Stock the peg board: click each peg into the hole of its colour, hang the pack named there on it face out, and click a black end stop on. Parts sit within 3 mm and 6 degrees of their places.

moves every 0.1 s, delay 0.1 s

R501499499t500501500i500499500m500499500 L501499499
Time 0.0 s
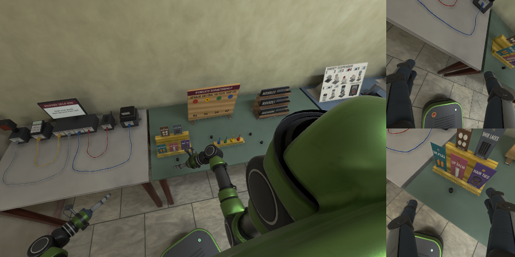C552 R489720366452571551567492574126t500425646i512574647m488574647e543661267 L380720302498572569582462542126t500575645i512426647m488426647e440661218 E468552

R500499499500501500500t500509500i500491500m500491500 L501499499501500501500
R500500498499503500500t500512500i500488500m500488500 L501498498502499503500
R498500496498506500500t500511500i500489500m500489500 L501497496504499506500
R497500494497509500500t500510499i500490499m500490499 L502495494506498509500
R495499491495513500500t500511500i500489500m500489500 L503494492509497513500
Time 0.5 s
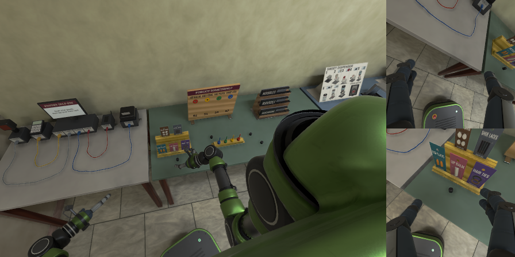C552 R488720366454572552569493572109t500436646i512562647m488562647e543661266 L380719301495570571583464542126t500575645i512426647m488426647e442661217 E468552

R493500490494516500500t500511500i500489500m500489500 L504493490511497516500
R492500489494518499500t500512500i500488500m500488500 L504493489513496518500
R492500489494519499500t500511500i500489500m500489500 L503492489513496518500
R492500489493519499500t500511500i500489500m500489500 L503493489513496518500
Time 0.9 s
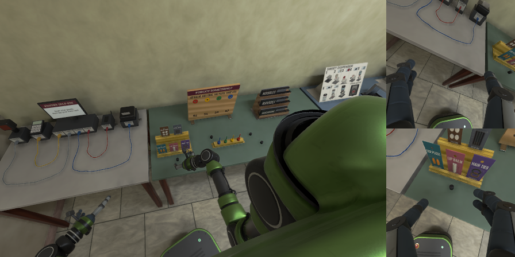C552 R486720363464576554581496559083t500450646i512549647m488549647e545661262 L381717299481560578587473541126t500575645i512426647m488426647e450661213 E468552

R493501489493519500500t500511500i500488500m500488500 L502493489513496518500
R492500489493519500500t500512500i500488500m500488500 L503493489513496518500
R492500489493519500500t500512500i500488500m500488500 L503493490513496518500
R492500489493519499500t500512500i500488500m500488500 L503493490512496517500
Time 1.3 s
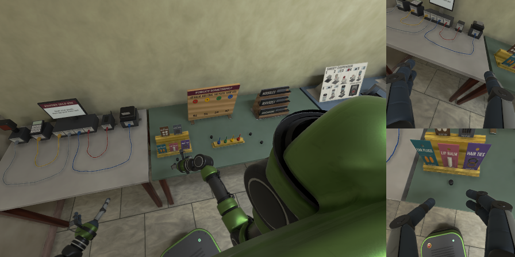C552 R484720360477581554592500539055t500463646i512535647m488535647e548660259 L381714295467541585590486542126t500575645i512426647m488426647e457661210 E468552

R492500489493519499500t500505499i500496499m500496499 L503494491511497516500
R492500489493519499500t500516495i500488497m500488497 L502495493509497513500
R492500489493519500500t500503499i500498499m500498499 L502497495506498509500
R492500489494519500500t500513497i500490498m500490498 L501498497504499505500
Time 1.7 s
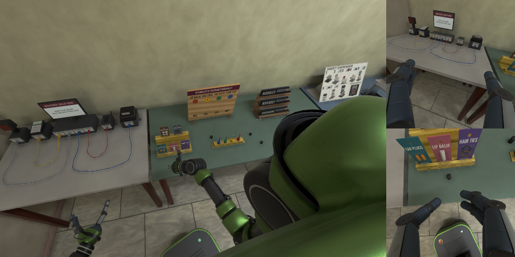C552 R481721356491586551599501517032t500475645i512525646m488525646e550660259 L382712293457522588590497545126t500575645i512426647m488426647e461660209 E468552

R492500489494519500500t500497502i500500501m500500501
R492500490494518500500t500506498i500494499m500494499 L500499499501500501500
R493500491494516500500t500494503i500503502m500503502
R495500493495513500500t500495501
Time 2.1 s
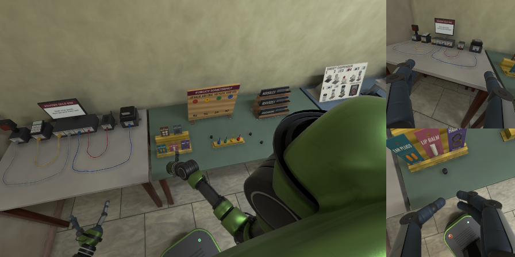C552 R478721352502589545600501494021t500481644i512519645m488519645e551660262 L382711292455517588589500545126t500575645i512426647m488426647e462660209 E468552

R497500495496509500500t500495502
R498500497498506500500
Ri500501500m500501500
hold
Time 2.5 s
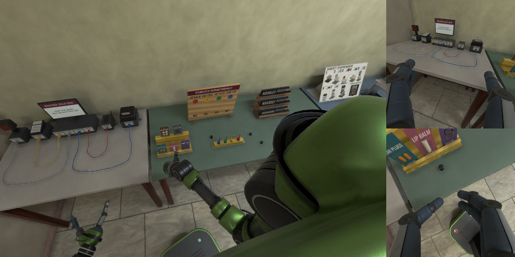C552 R477721351507591540598500482027t500477645i512521647m488521647e550660264 L382711292455517588589500545126t500575645i512426647m488426647e462660209 E468552

L501499499
hold
hold
R501499499
hold
L501499499
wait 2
L501499499
B502494497
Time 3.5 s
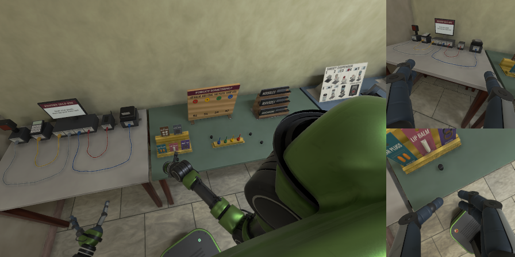C552 R477721350508591540598500481028t500477645i512522647m488522647e550660264 L382711292455517588589500545126t500575645i512426647m488426647e462660209 E468552

B504484493
B507473488
B509463484
B512454480
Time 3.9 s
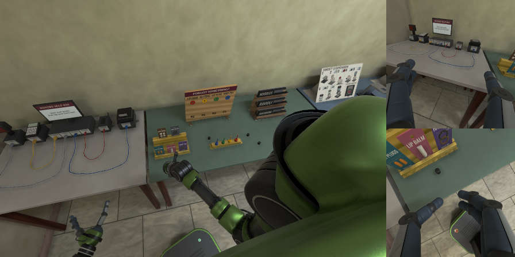C551 R478720351508591540598500481028t500477645i512522647m488522647e554659267 L383710292455517588589500546126t500575645i512426647m488426647e466659212 E468552

B513446477
B515440474
B515435471
B516433470
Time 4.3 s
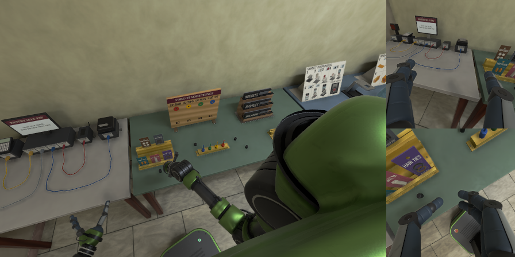C552 R480720352508591540598500480028t500477645i512522647m488522647e553659265 L385710294456517588589500545126t500575645i512426647m488426647e465658210 E468552

B516432470
B516433470
B516435471
B515440473
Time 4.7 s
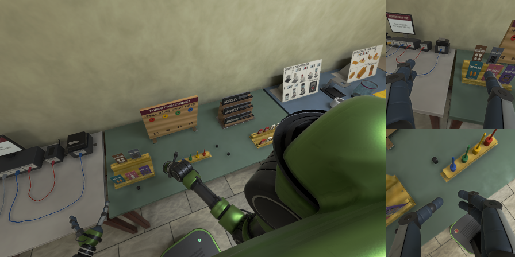C552 R479719350508591540598500480028t500477645i512522647m488522647e552658263 L384709292456517588589500545126t500575645i512426647m488426647e464658208 E468552

B513446476
B511453480
B510462484
B507472488
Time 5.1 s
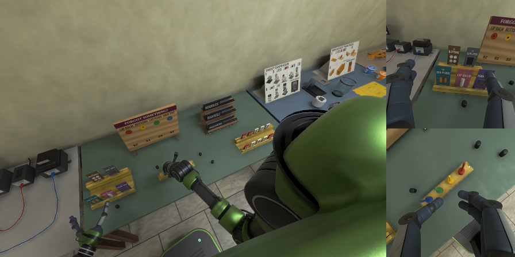C552 R478720350508591540598500480028t500477645i512522647m488522647e551658262 L383709292455517588589500545126t500575645i512426647m488426647e463658208 E468552

B504483492
hold
hold
hold
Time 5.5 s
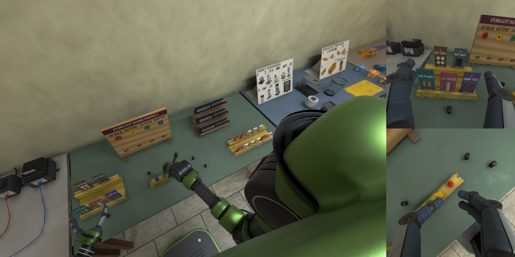C551 R476718351508591540598500480028t500477645i512522647m488522647e548657263 L380707293456517588589500545126t500575645i512426647m488426647e460656209 E468552

hold
hold
hold
hold
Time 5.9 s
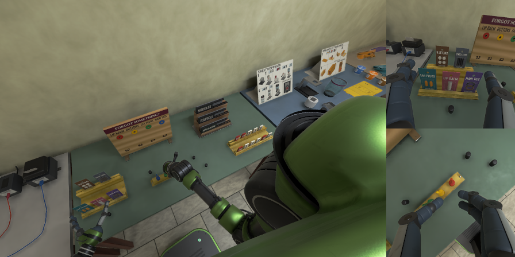C551 R475716352508591540598500481028t500477645i512522647m488522647e549656265 L380706293455517588589500545126t500575645i512426647m488426647e461655210 E468552

hold
hold
hold
hold
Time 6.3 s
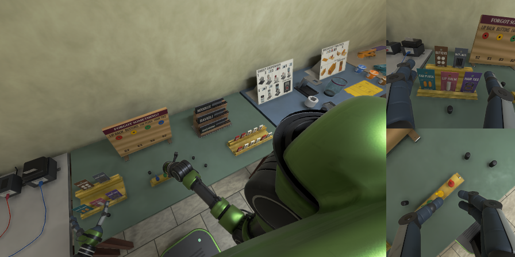C551 R474716351508591540598500481028t500477645i512522647m488522647e547656264 L379706293455517588589500545126t500575645i512426647m488426647e459655209 E468552

hold
hold
R501499500e500504500 Le502504499
Re500507499
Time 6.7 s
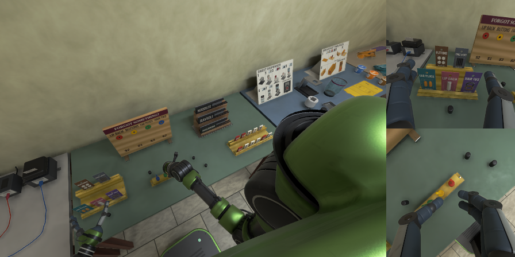C551 R475716351508591540598500481028t500477645i512522647m488522647e548656264 L380706293455517588589500545126t500575645i512426647m488426647e460655210 E468552

Re501510499 L501499499e505509498
Re501510499 Le505510498
Re501512499 Le505511498
Re501513499 Le506512498
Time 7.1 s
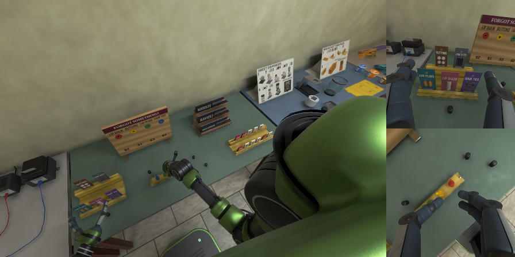C552 R474716347508591540598500480028t500477645i512522647m488522647e547658260 L379705289456517588589500545126t500575645i512426647m488426647e460657205 E468552

Re501515500 Le506514498
Re500517500 Le507516498
Re500519500 L500498499e507517498
Re500520500 Le507519497
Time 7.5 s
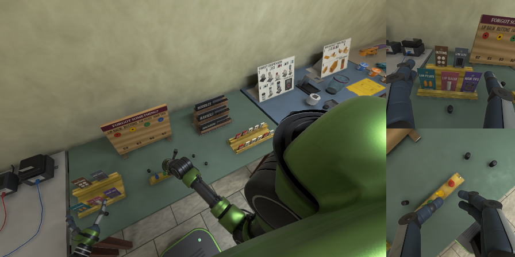C552 R472714350508591540598500481028t500477645i512522647m488522647e546661263 L377704291455517588589500546126t500575645i512426647m488426647e461660207 E468552

R500498499e500521501 Le507520497
Re499523501 Le507521497
Re499524502 Le507522497
Re498525502 L501499500e506523498
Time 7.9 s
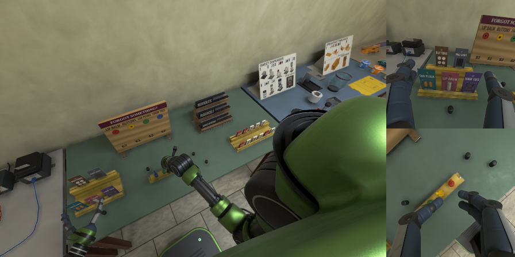C552 R478709346507591540598500482028t500477645i512522647m488522647e553663261 L384699286454517587588500547126t500575645i512426647m488426647e471662202 E468552

Re498526502 Le506524498
Re497527503 Le506525498
Re496527504 Le505525498
Re496527504 Le504525498
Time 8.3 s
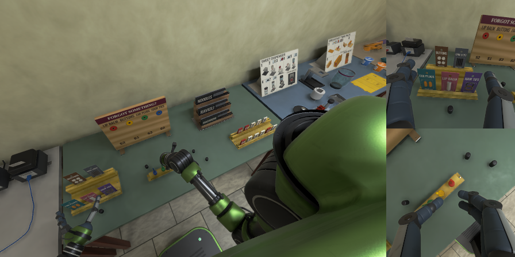C551 R475696352508591540598500481028t500477645i512522647m488522647e548659266 L381686294455517588589500545126t500575645i512426647m488426647e469657208 E468552

Re495527505 Le504525499
Re494527505 Le503525499
Re494527506 Le503525499
Re493527507 Le502525499
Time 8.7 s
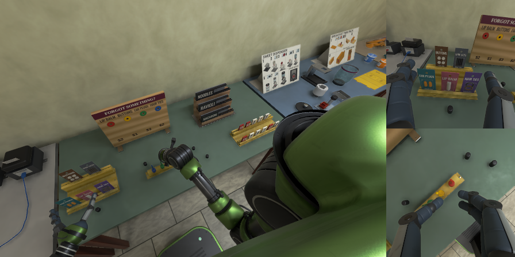C552 R472689344508591540598500481028t500477645i512522647m488522647e544661260 L378678286455517588589500546126t500575645i512426647m488426647e467658199 E468552

Re493527507 Le501526500
Re492527508 Le501526500
Re492527509 Le500526500
Re491527509 Le500526500
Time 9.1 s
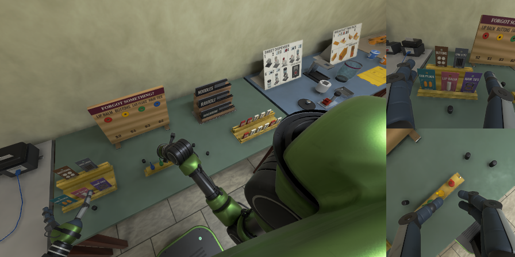C551 R477678348508591540598500481028t500477645i512522647m488522647e546659266 L382667290456517588589500545126t500575645i512426647m488426647e471656203 E468552

Re490527510 Le499526501
Re490526511 Le498527501
Re489526511 Le497527501
Re488526512 Le497527501
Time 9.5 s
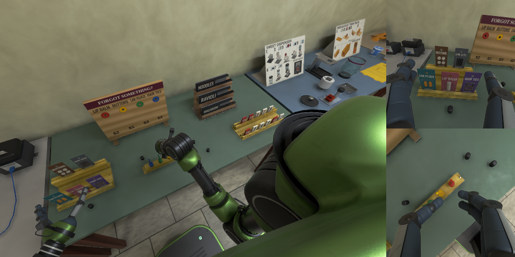C552 R473669346508591540598500480028t500477645i512522647m488522647e539660266 L378658289456517588590500545126t500575645i512426647m488426647e467656201 E468552

Re488526512 Le496527502
Re487525513 Le495527502
Re487525513 Le495527502
Re486524514 Le494527502
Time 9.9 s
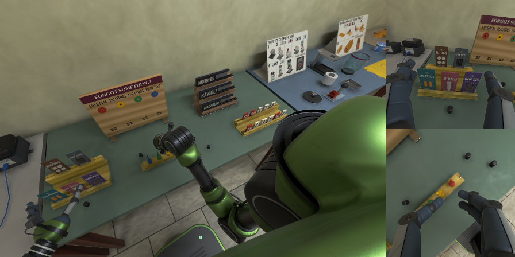C552 R474662351508591540598500481028t500477645i512522647m488522647e536662276 L379652292455517588589500546126t500575645i512426647m488426647e468659206 E468552

R501500500e486524515 Le493527503
Re486521514 Le493525503
Re488518512 L501500499e494522502
Re489515511 Le494519502
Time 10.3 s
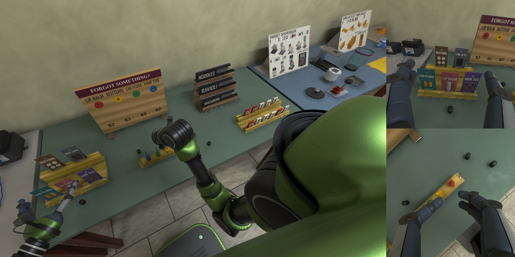C552 R480654348508591540598500481028t500477645i512522647m488522647e537662277 L385644289455517588589500545126t500575645i512426647m488426647e471660203 E468552

Re491513509 Le495516502
Re491511508 Le495514502
Re493509507 Le495512502
Re494508506 Le496511502
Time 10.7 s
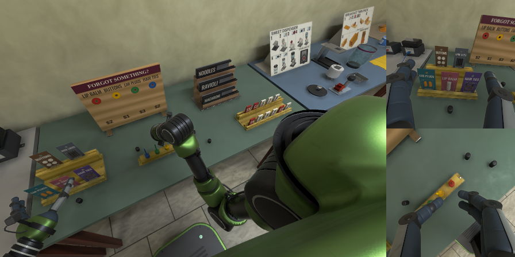C552 R472648350507591540598500482028t500477645i512522647m488522647e527661284 L378638290454517587588500547126t500575645i512426647m488426647e463660206 E468552

R500500499
Re497505503 L500500499e497506501
Le498504501
hold
